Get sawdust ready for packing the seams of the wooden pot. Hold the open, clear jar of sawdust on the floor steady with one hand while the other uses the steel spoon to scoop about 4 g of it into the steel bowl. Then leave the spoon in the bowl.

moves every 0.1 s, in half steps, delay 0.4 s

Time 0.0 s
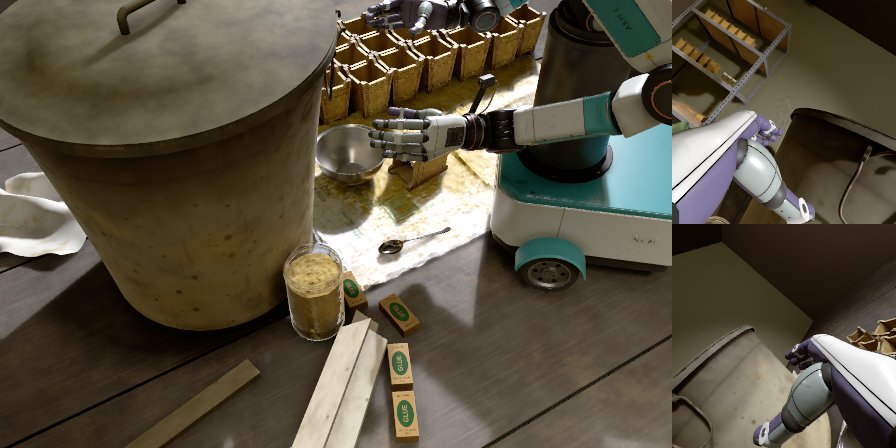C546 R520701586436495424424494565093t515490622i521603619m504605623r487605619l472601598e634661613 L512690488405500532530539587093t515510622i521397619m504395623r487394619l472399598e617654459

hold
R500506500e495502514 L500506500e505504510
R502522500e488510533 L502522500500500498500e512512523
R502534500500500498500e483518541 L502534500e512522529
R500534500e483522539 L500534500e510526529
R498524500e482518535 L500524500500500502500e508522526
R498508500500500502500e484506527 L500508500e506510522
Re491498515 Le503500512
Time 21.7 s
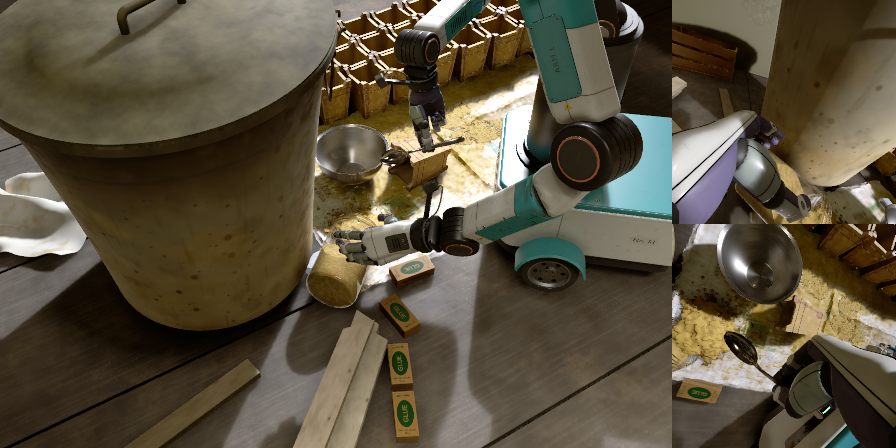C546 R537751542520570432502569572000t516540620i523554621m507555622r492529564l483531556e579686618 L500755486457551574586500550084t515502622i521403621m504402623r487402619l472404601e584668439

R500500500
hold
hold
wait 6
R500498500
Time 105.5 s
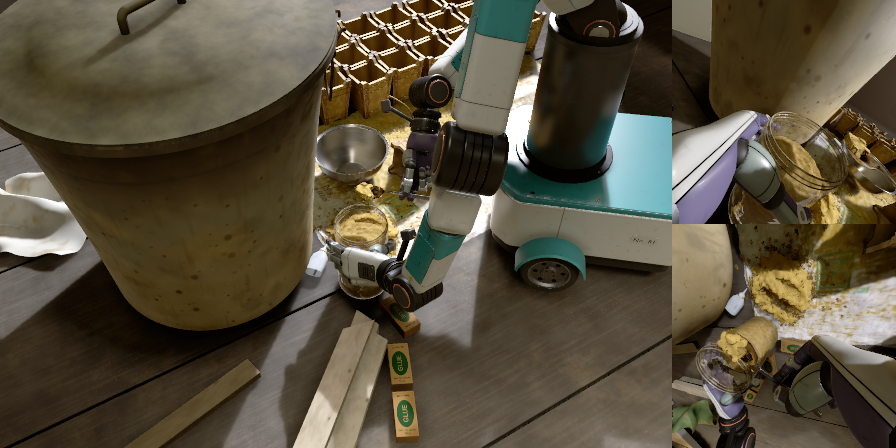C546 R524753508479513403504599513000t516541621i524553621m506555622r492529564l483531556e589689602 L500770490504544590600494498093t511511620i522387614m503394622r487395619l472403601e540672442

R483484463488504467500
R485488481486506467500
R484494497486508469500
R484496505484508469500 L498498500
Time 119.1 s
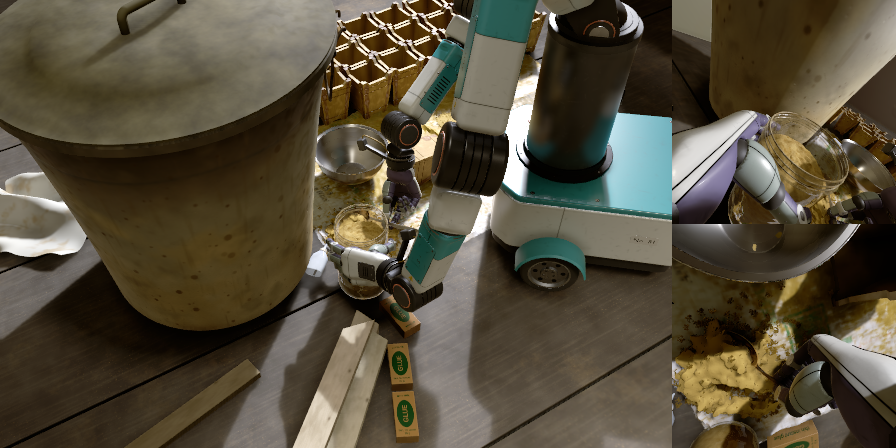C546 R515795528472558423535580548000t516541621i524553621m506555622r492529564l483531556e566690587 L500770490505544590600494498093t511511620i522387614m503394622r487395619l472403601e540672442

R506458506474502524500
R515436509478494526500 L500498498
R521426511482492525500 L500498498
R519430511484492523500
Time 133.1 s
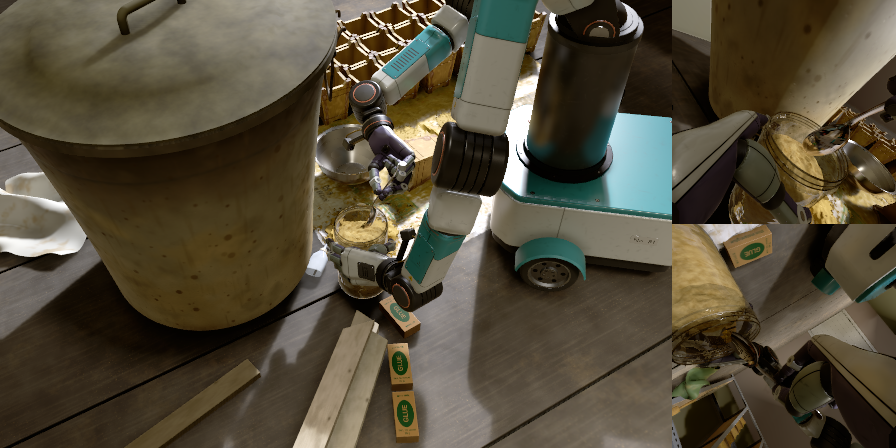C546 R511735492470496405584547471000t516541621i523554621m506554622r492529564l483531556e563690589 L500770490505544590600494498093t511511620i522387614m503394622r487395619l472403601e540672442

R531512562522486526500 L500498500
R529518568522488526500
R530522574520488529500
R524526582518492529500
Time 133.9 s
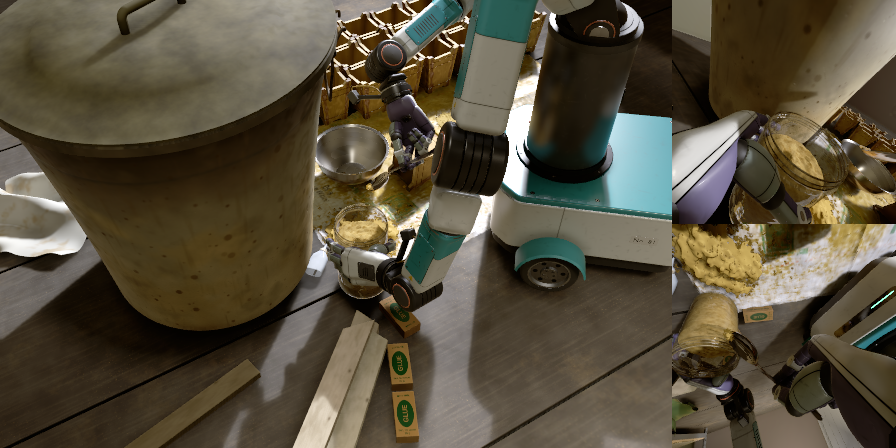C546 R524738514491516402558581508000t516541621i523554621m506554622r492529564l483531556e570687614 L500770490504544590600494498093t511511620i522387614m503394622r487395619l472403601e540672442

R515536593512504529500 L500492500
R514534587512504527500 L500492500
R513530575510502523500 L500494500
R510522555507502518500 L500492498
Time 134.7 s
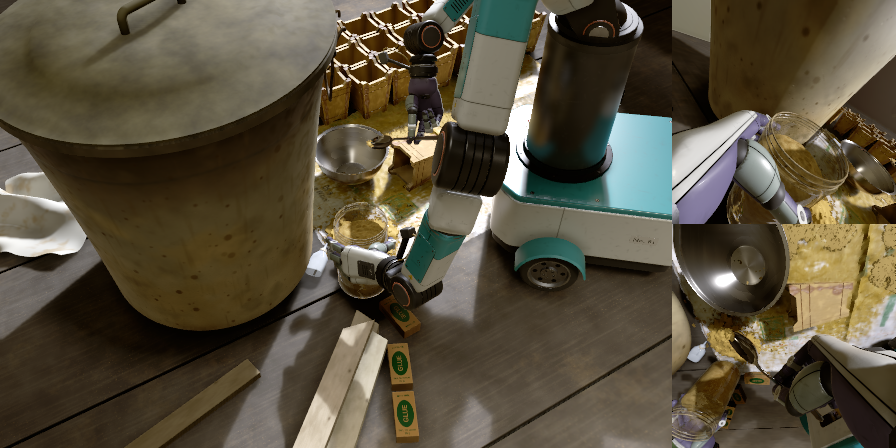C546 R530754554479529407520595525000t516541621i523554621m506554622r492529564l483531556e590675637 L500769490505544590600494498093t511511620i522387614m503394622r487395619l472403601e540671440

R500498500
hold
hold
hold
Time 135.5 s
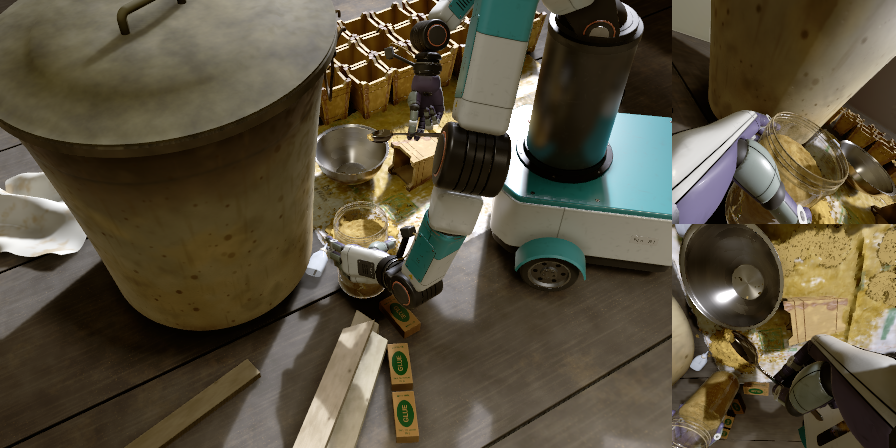C546 R531755559477530407516595527000t516541621i523554621m506554622r492529564l483531556e592673639 L500768490505544590600494498093t511511620i522387614m503394622r487395619l472403601e540671439

hold
hold
hold
hold
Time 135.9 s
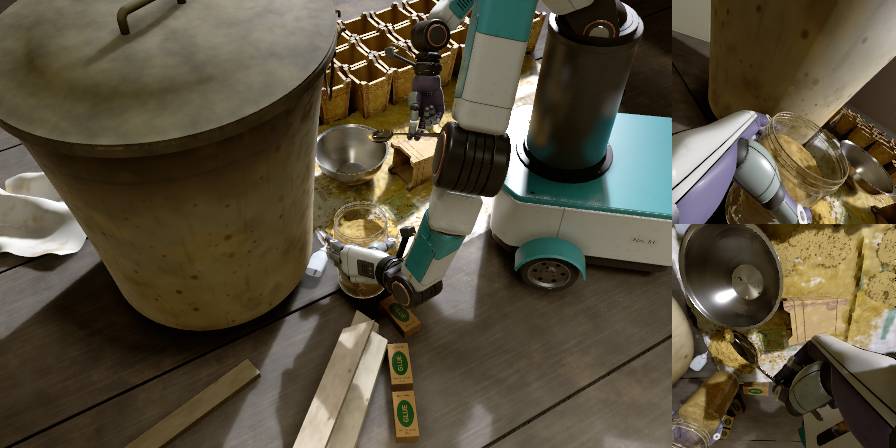C546 R531755559477530407516595527000t516541621i523554621m506554622r492529564l483531556e593673639 L500768490505544590600494498093t511511620i522387614m503394622r487395619l472403601e540671440

hold
hold
hold
L500498500
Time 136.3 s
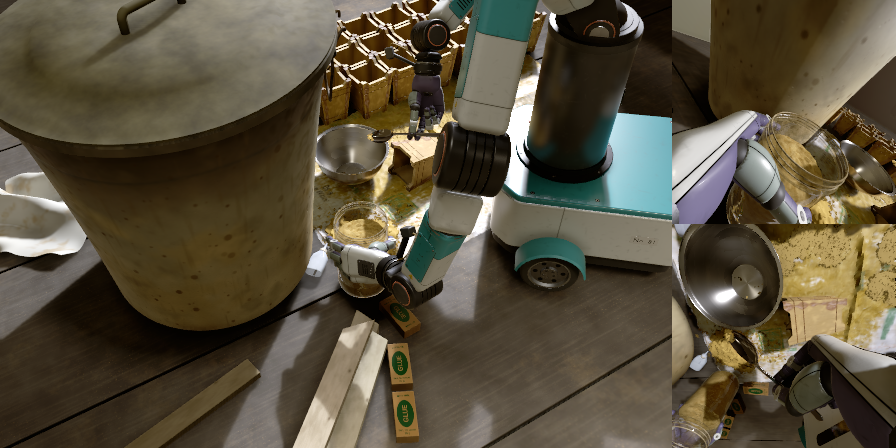C546 R531755559477530407516595527000t516541621i523554621m506554622r492529564l483531556e593673639 L500768490505544590600494498093t511511620i522387614m503394622r487395619l472403601e540671440

hold
hold
hold
hold
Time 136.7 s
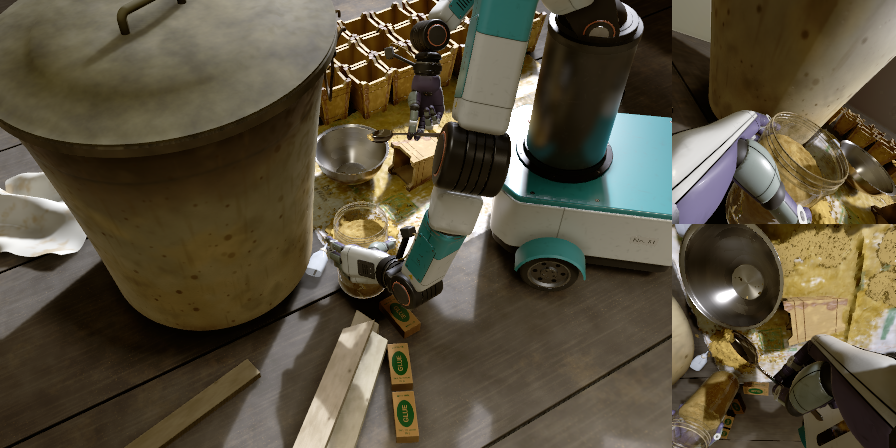C546 R531755559477530407516595527000t516541621i523554621m506554622r492529564l483531556e592673639 L500768490505544590600494498093t511511620i522387614m503394622r487395619l472403601e540671439

hold
hold
hold
hold
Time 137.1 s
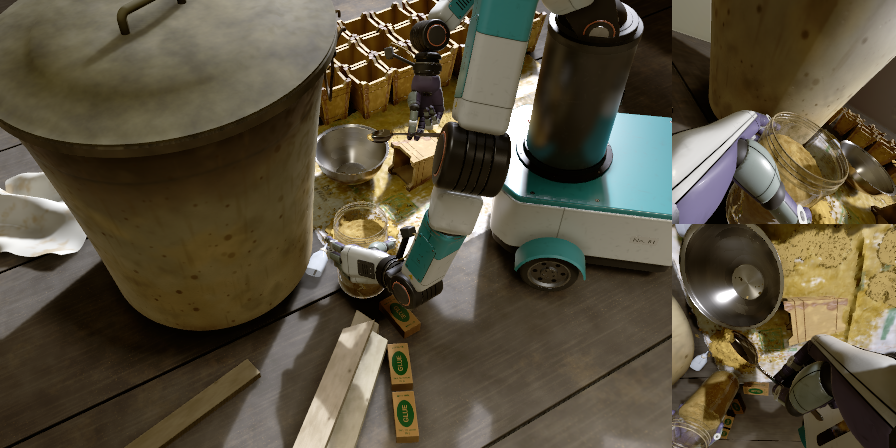C546 R531755559477530407516595527000t516541621i523554621m506554622r492529564l483531556e592673639 L500768490504544590600494498093t511511620i522387614m503394622r487395619l472403601e540671439

L500498500
hold
hold
hold
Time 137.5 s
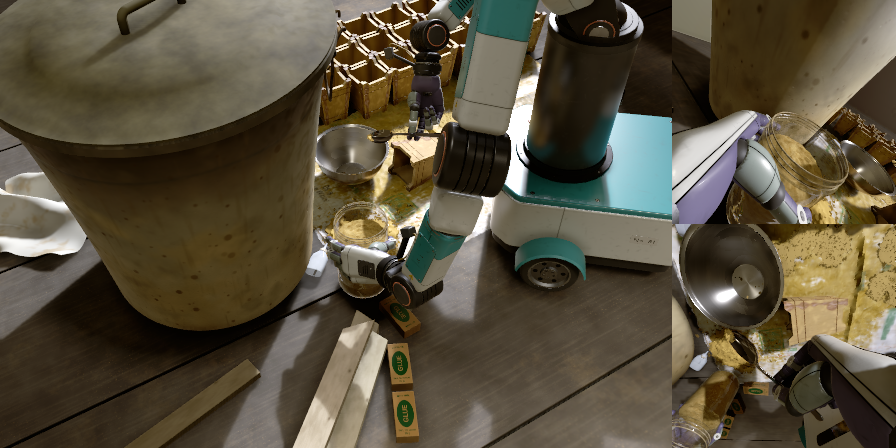C546 R531755558477530407516595527000t516541621i523554621m506554622r492529564l483531556e592673639 L500768490504544590600494498093t511511620i522387614m503394622r487395619l472403601e540671439

L498498500
hold
hold
hold
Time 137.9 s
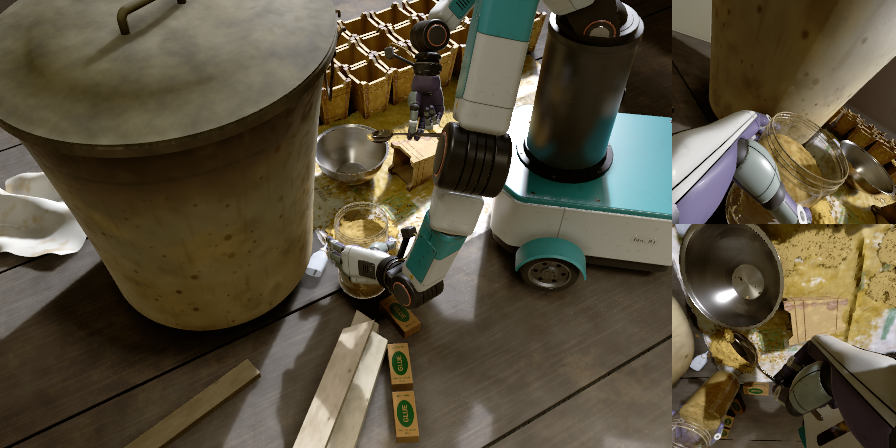C546 R531755559477530407516595527000t516541621i523554621m506554622r492529564l483531556e592673639 L500768490505544590600494498093t511511620i522387614m503394622r487395619l472403601e540671439

hold
hold
hold
hold
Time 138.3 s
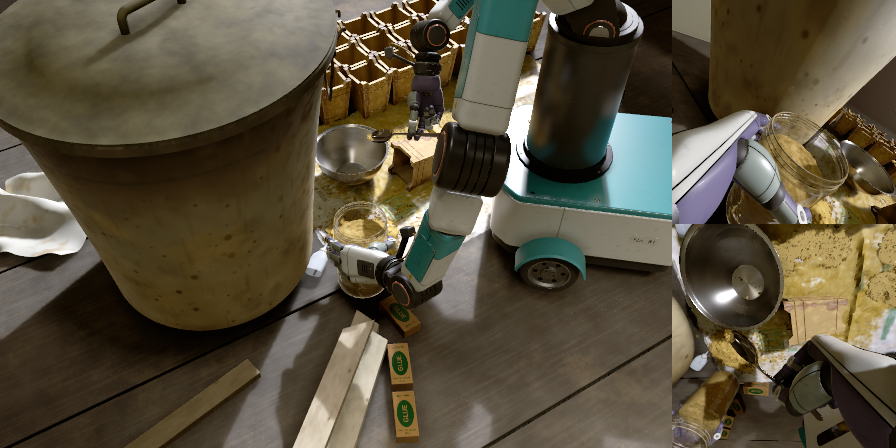C546 R531755559477530407516595527000t516541621i523554621m506554622r492529564l483531556e592673639 L500768490505544590600494498093t511511620i522387614m503394622r487395619l472403601e540671440

hold
hold
hold
hold
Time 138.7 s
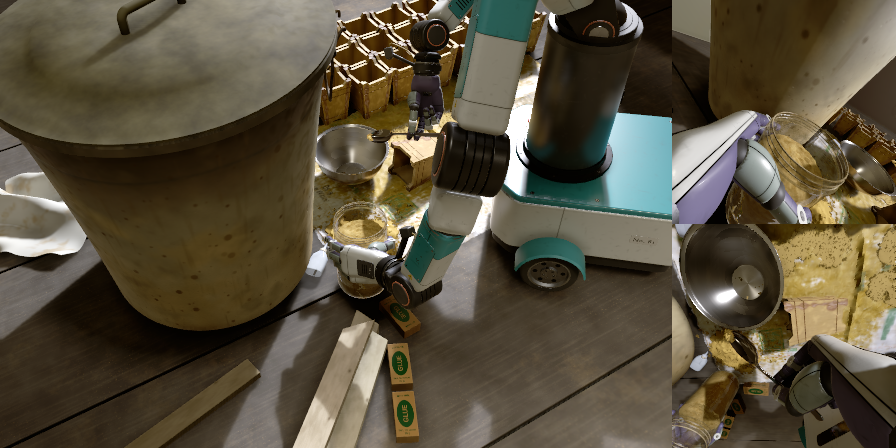C546 R531755559477530407516595527000t516541621i523554621m506554622r492529564l483531556e592673639 L500768490505544590600494498093t511511620i522387614m503394622r487395619l472403601e540671440

hold
Rt500512495i500495499m499496498
hold
hold
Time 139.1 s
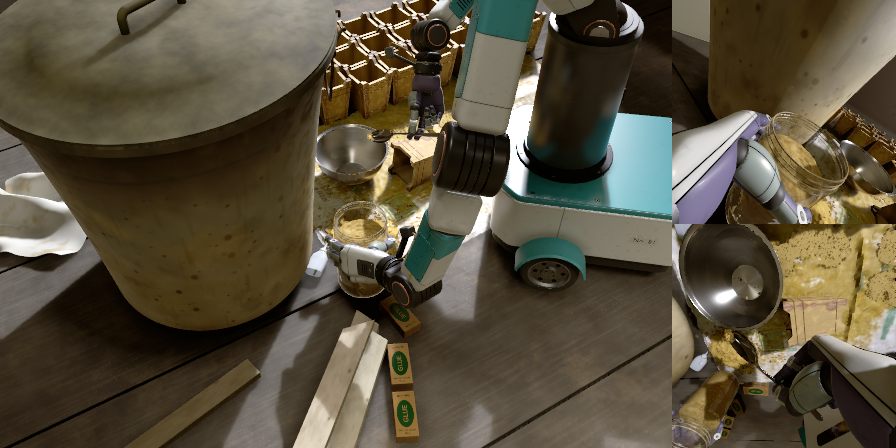C546 R531755559477530407516595527000t516541621i523554621m506554622r492529564l483531556e593673639 L500768490505544590600494498093t511511620i522387614m503394622r487395619l472403601e540671440

hold
hold
hold
hold
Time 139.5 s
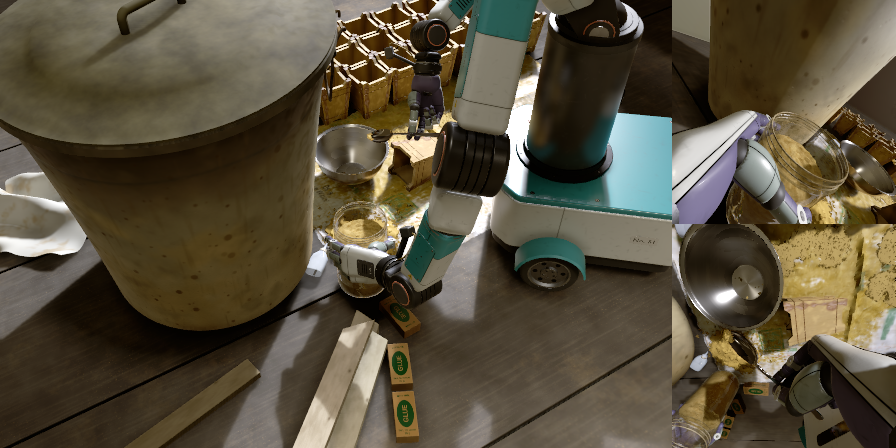C546 R531755559477530407516595527000t516541621i524554621m506554622r492529564l483531556e592673639 L500768490505544590600494498093t511511620i522387614m503394622r487395619l472403601e540671440

hold
hold
hold
hold
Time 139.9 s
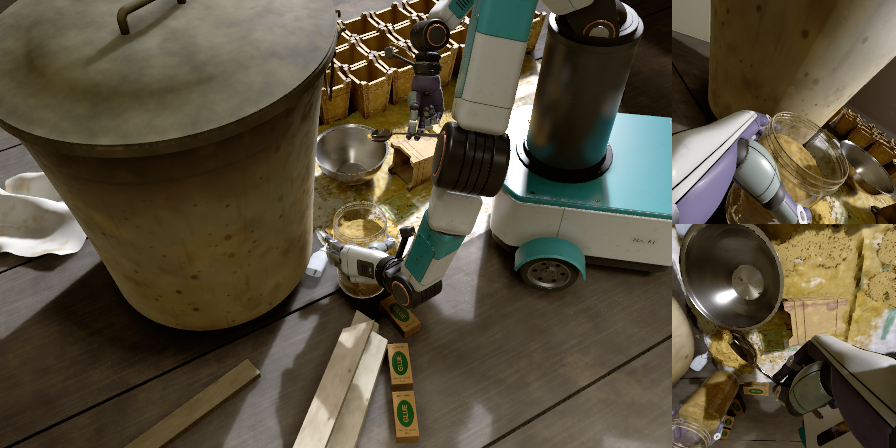C546 R531755559477530407516595527000t516541621i524554621m506554622r492529564l483531556e592673639 L500768490505544590600494498093t511511620i522387614m503394622r487395619l472403601e540671440

hold
hold
hold
hold
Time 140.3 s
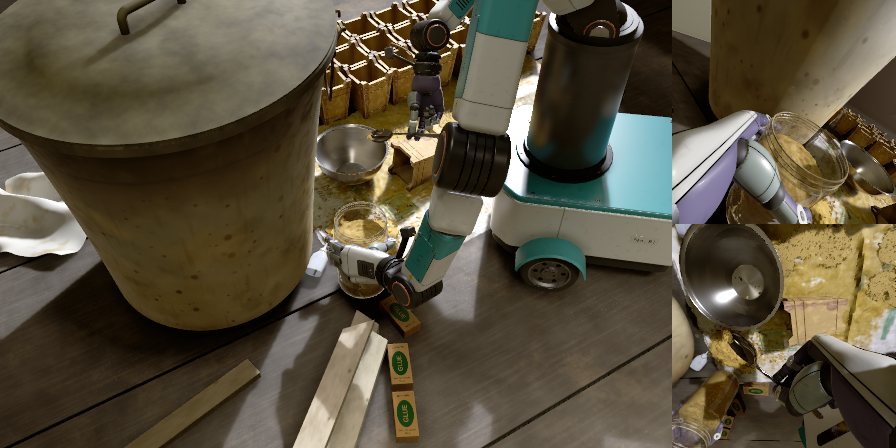C546 R531755559477530407516595527000t516541621i524554621m506554622r492529564l483531556e592673639 L500768490504544590600494498093t511511620i522387614m503394622r487395619l472403601e540671439

hold
hold
hold
hold
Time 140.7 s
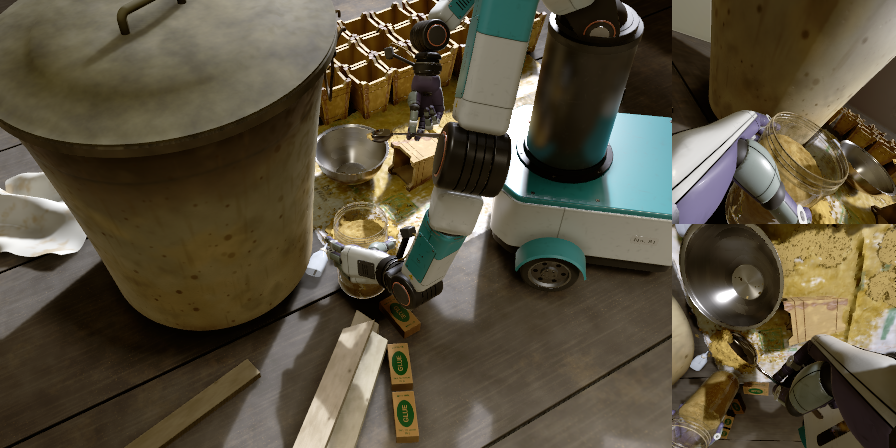C546 R531755559477530407516595527000t516541621i524554621m506554622r492529564l483531556e592673639 L500768490505544590600494498093t511511620i522387614m503394622r487395619l472403601e540671440

hold
hold
Rt501512495i498494498
hold
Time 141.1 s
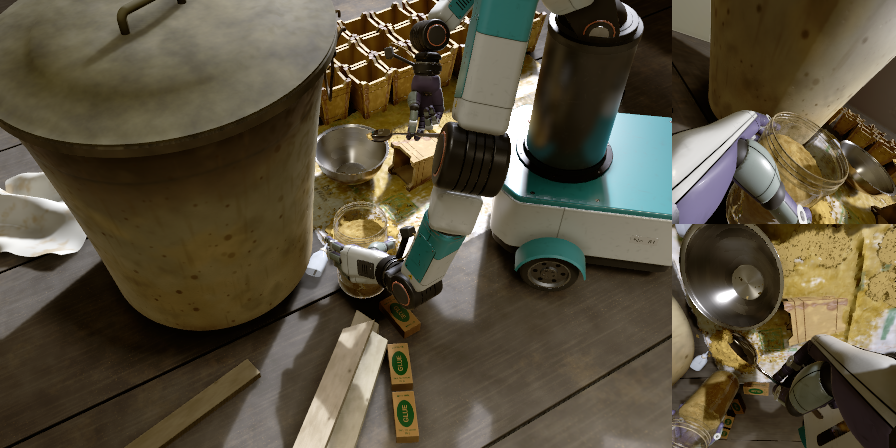C546 R531755559477530407516595527000t516541621i524554621m506554622r492529564l483531556e592673639 L500768490505544590600494498093t511511620i522387614m503394622r487395619l472403601e540671440

hold
L499498490500492500500
L499498480500486500500
L498498474500482500500
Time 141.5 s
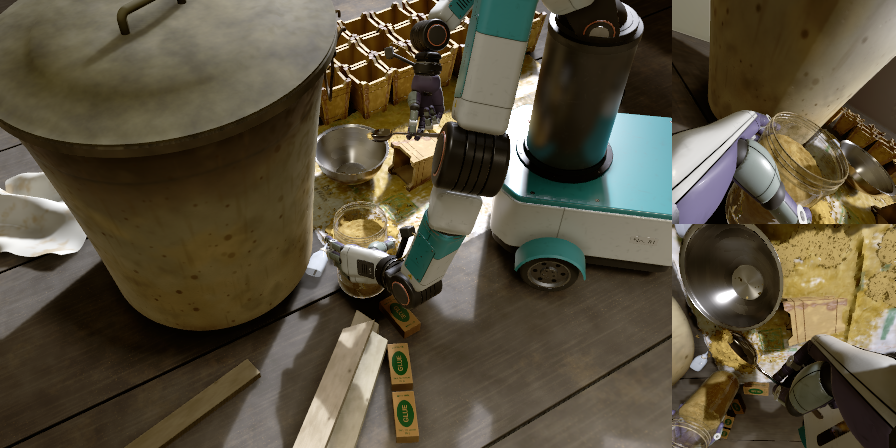C546 R531755559477530407516595527000t516541621i524554621m506554622r492529564l483531556e593673639 L500768490505544590600494498093t511511620i522387614m503394622r487395619l472403601e540671440

L492496475500478500500
L494498474500478500500
L494498474500478500500
L494498474502478500500
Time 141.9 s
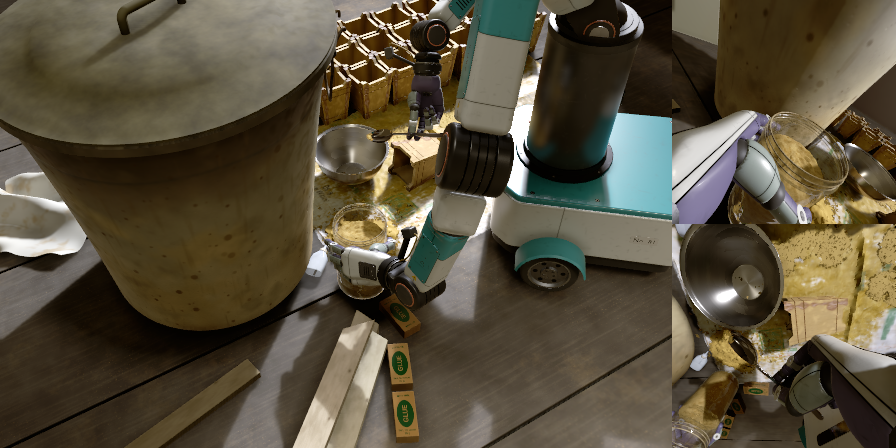C546 R531755559477530407516595527000t516541621i524554621m506554622r492529564l483531556e592673639 L500768489501544590600494502093t511511620i522387614m503394622r487395619l472403601e542671439

L494498474500478500500e512504497
L495504480500484502500
L497508488500490500500
L500506496500494500500
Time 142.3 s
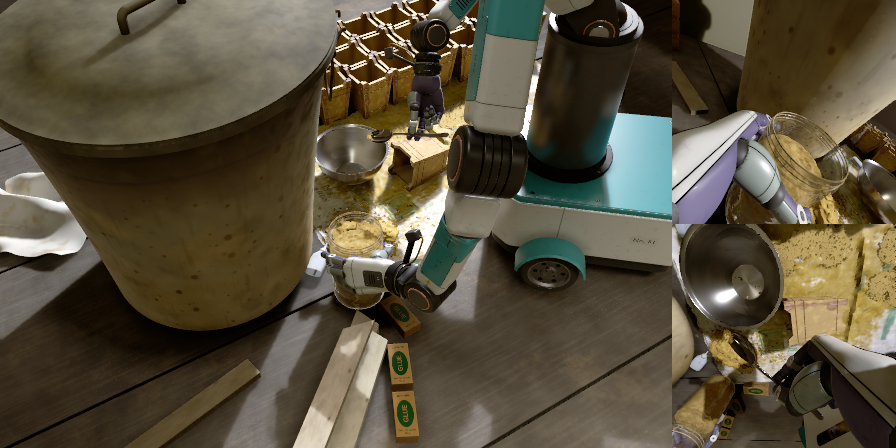C546 R531755559477530407516595527000t516541621i524554621m506554622r492529564l483531556e592673639 L497768482485544588598494519093t511511620i522387614m503394622r487395619l472403601e546671438

hold
hold
hold
L500498498
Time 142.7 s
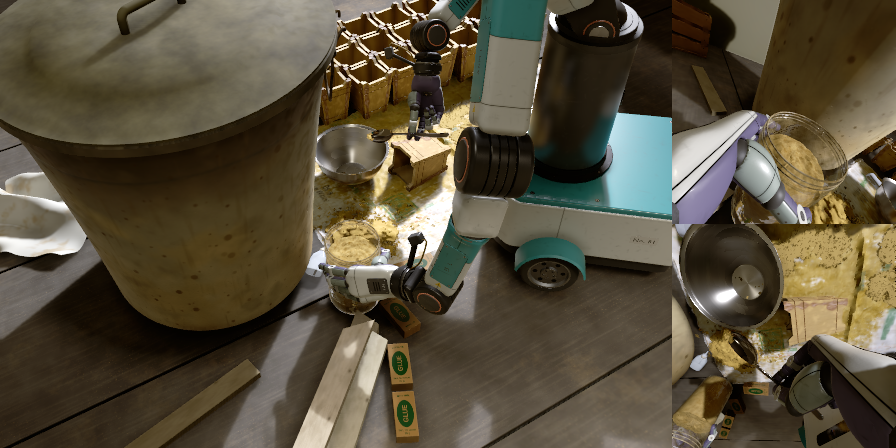C546 R531755559477530407516595527000t516541621i524554621m506554622r492529564l483531556e592673639 L496769478475544586595494531093t511511620i522387614m503394622r487395619l472403601e548672439

R500500500
Re496498504 L498498502
hold
hold
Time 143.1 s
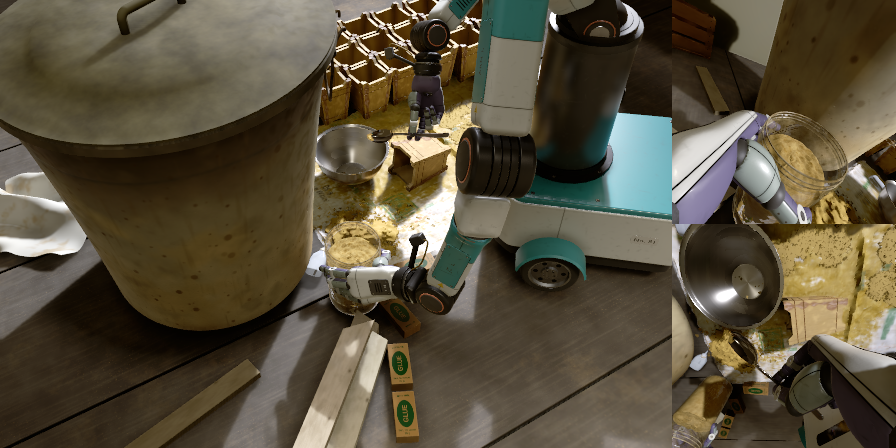C546 R531755558477530407516595527000t516541621i524554621m506554622r492529564l483531556e592673639 L496770478473544586594494533093t512511620i522387614m503394622r487395619l472403601e549672439

hold
hold
hold
R500498500
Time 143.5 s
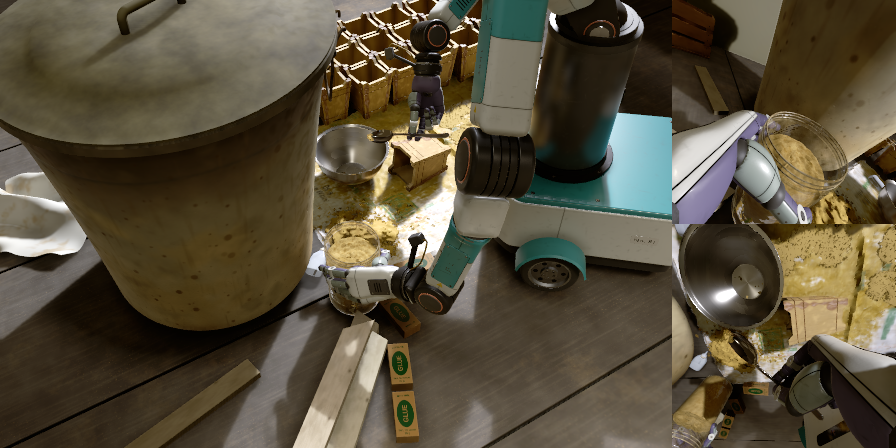C546 R531756558477530407516595527000t516541621i524554621m506554622r492529564l483531556e592673639 L496770478474544586594494532093t512511620i522387614m503394622r487395619l472403601e548672439

hold
L500498498
hold
hold
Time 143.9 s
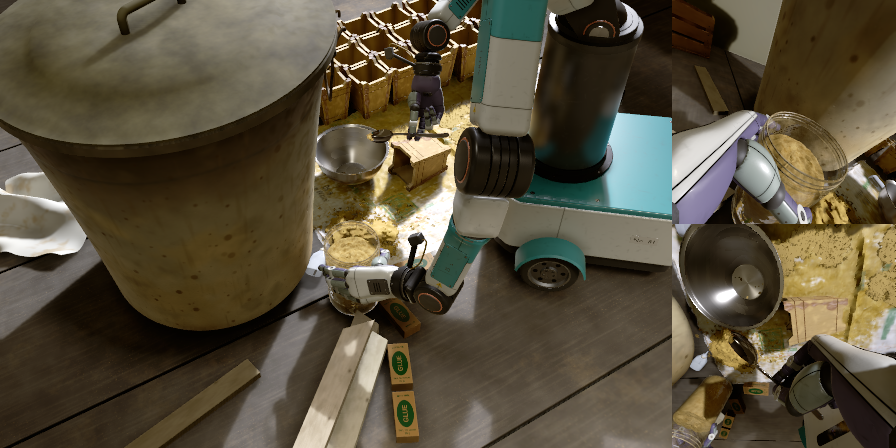C546 R531756559477530407516595527000t516541621i524554621m506554622r492529564l483531556e592673639 L496770478474544586594494532093t512511620i522387614m503394622r487395619l472403601e548672439

hold
hold
R500500500
hold
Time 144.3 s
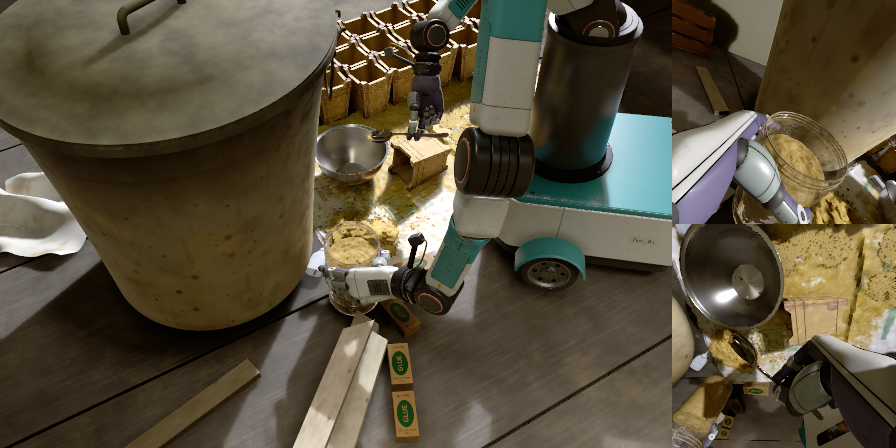C546 R531755559477530407516595527000t516541621i524554621m506554622r492529564l483531556e592673639 L496770478473544586594494532093t512511620i522387614m503394622r487395619l472403601e548672439

hold
hold
hold
hold
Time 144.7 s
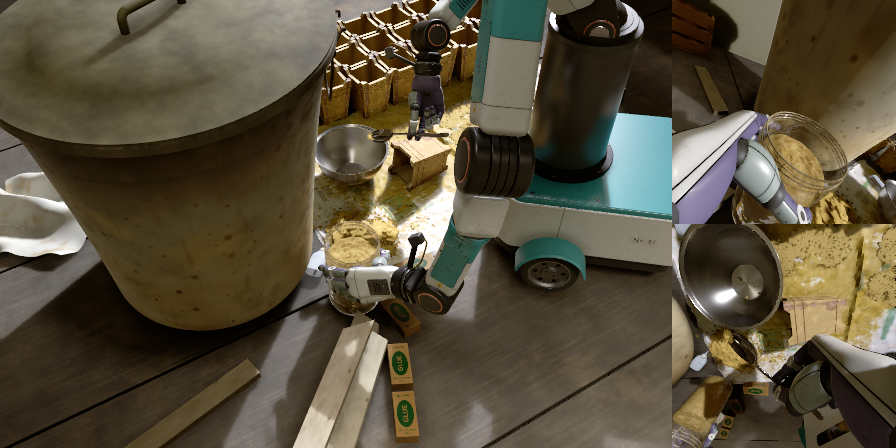C546 R531755559477530407516595527000t516541621i524554621m506554622r492529564l483531556e592673639 L496770478474544586594494532093t512511620i522387614m503394622r487395619l472403601e548672439

hold
hold
hold
hold
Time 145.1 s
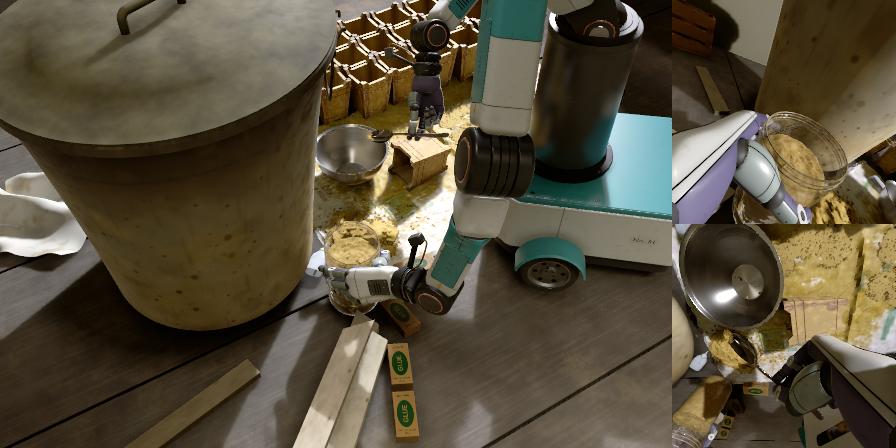C546 R531756559477530407516595527000t516541621i524554621m506554622r492529564l483531556e592673639 L496770478473544586594494532093t512511620i522387614m503394622r487395619l472403601e548672439

hold
hold
hold
R500498500
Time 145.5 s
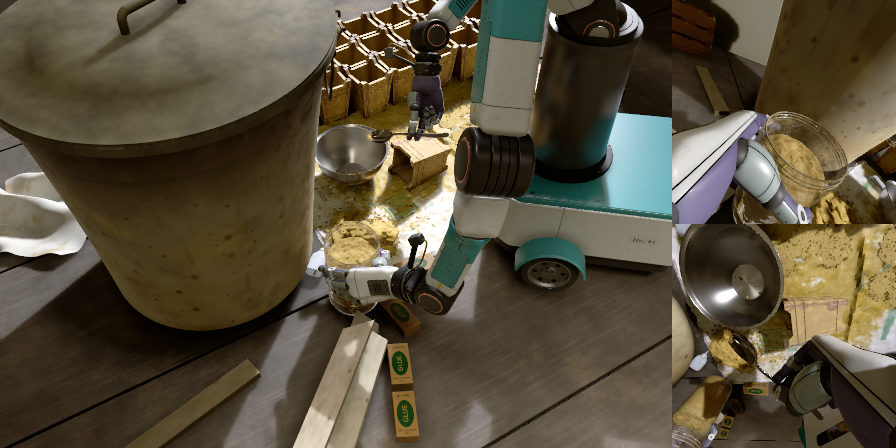C546 R531756559477530407516595527000t516541621i524554621m506554622r492529564l483531556e592673639 L496770478473544586594494532093t512511620i522387614m503394622r487395619l472403601e548672439

hold
L500498502
R500500502
hold
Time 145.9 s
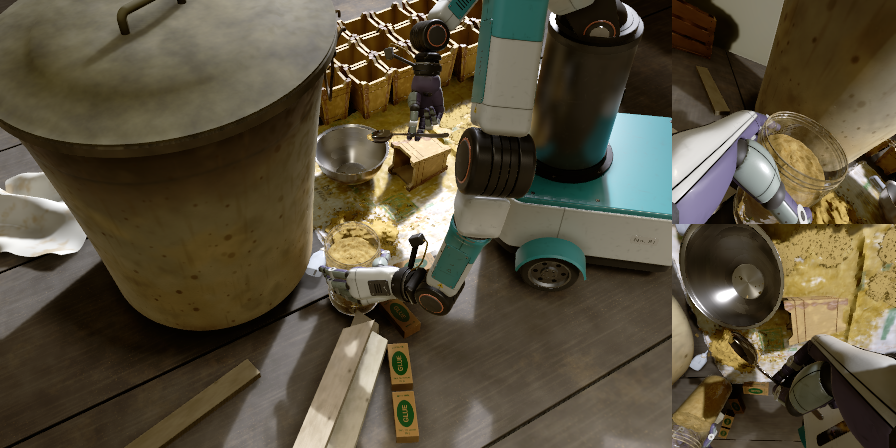C546 R531755558477530407516595527000t516541621i524554621m506554622r492529564l483531556e591673639 L496770477473544586594494533093t512511620i522387614m503394622r487395619l472403601e549672439

hold
hold
hold
hold
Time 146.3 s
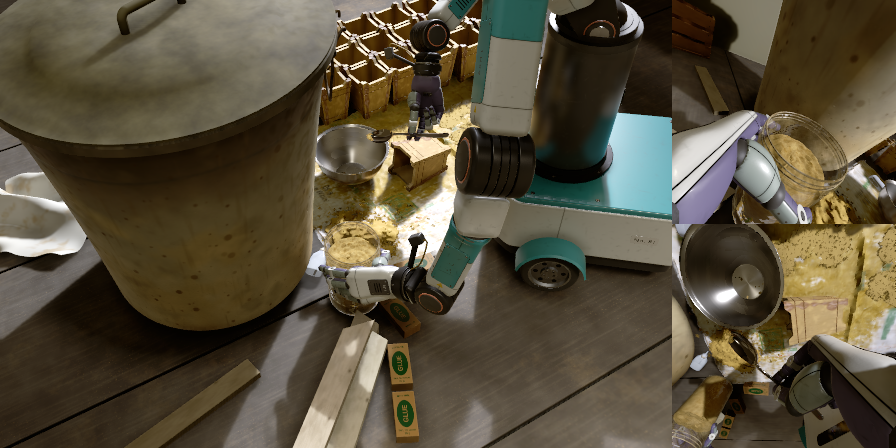C546 R531755558477530407516595527000t516541621i524554621m506554622r492529564l483531556e592673639 L496770478473544586594494532093t512511620i522387614m503394622r487395619l472403601e548672439

hold
hold
hold
Ri498493497m500497498
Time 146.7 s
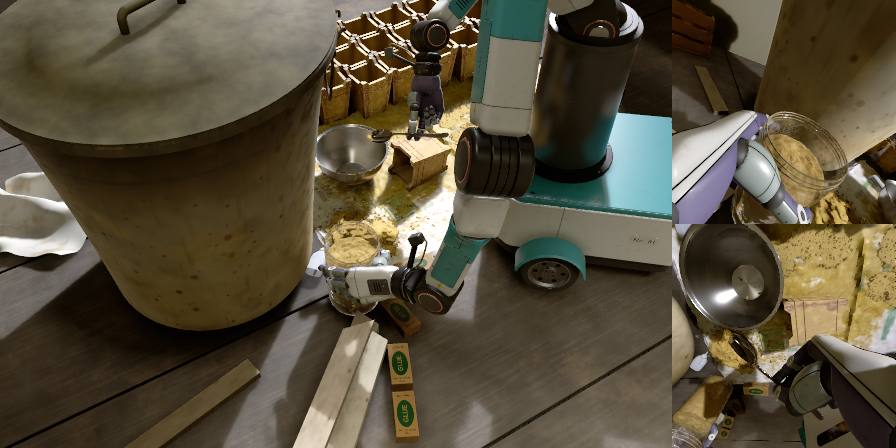C546 R531756559477530407516595527000t516541621i524554621m506554622r492529564l483531556e592673639 L496770478474544586594494532093t512511620i522387614m503394622r487395619l472403601e548672439

L500498498
hold
R500498498 L502498498
hold
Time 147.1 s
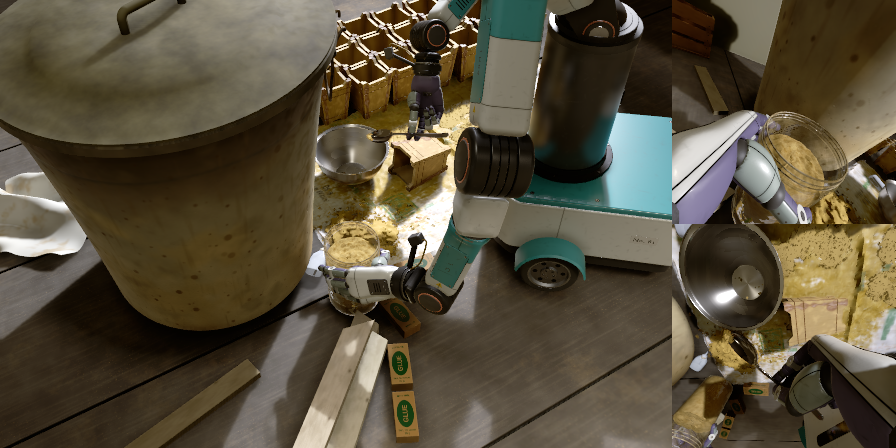C546 R531756559477530407516595527000t516541621i524554621m506554622r492529564l483531556e592673639 L496770478474544586595494532093t511511620i522387614m503394622r487395619l472403601e548672439

hold
hold
hold
hold
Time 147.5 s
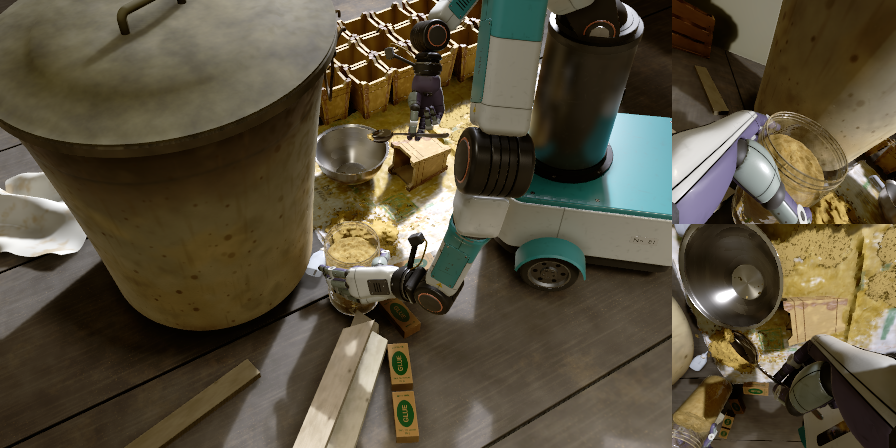C546 R531756559477530407516595527000t516542621i523555621m506555622r492529564l483531556e592673639 L496770478473544586594494532093t511511620i522387614m503394622r487395619l472403601e548672439

hold
hold
L498500500t500498501i500501501m501505501
Lt499500500i499500500m501500500
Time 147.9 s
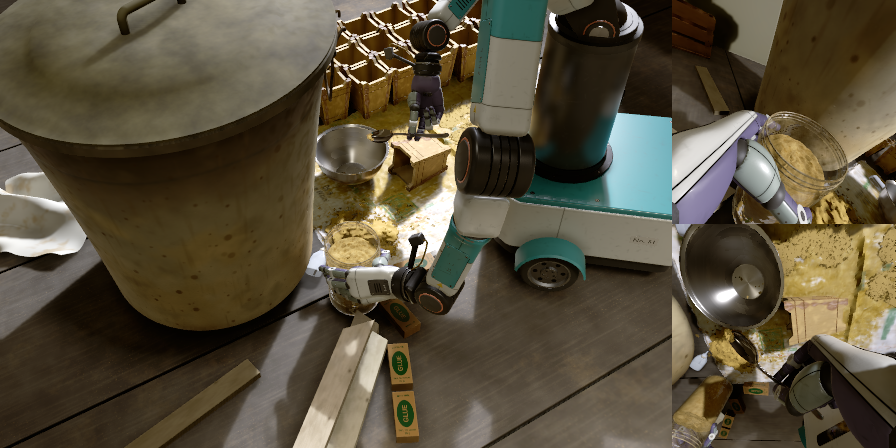C546 R531755558477530407516595527000t516542621i523555621m506555622r492529564l483531556e592673639 L496770478473544586594494532093t512511620i522387614m503394622r487395619l472403601e548672439

L500500500t500500499i500499499m500499499r500499500l500499500
Lt500501499l500499499
Li500498498m500499499r500498500l500498499
Lt498501499i500498498m500498499r500498500l500497498
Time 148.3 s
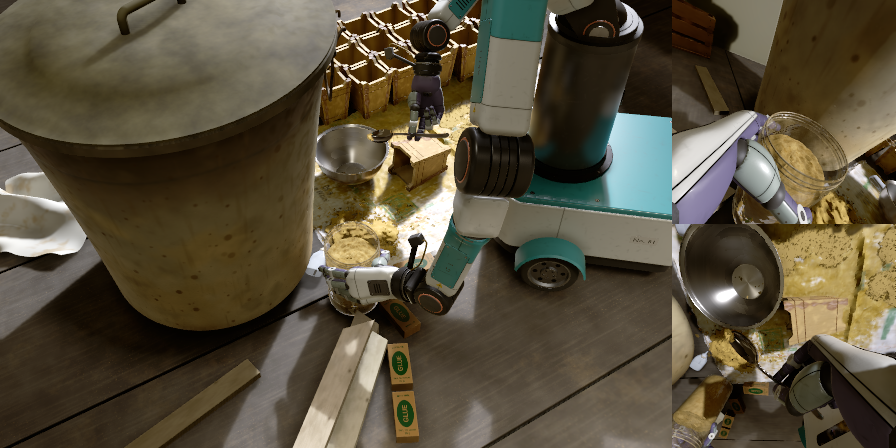C546 R531755558477530407516595527000t516542621i523555621m506555622r492529564l483531556e592673639 L496770478473544586594494532093t512512620i522387615m503394622r487395619l472403601e548672439

L500500500t500505499i500495497m500495497r500495498l500494496
L500498502t502510497i500494495m500489493r500492495l500490493
L500480502t502512496i500493494m501487491r500485490l499487490
L502458500t503513491i500492493m501487491r500485489l498487489
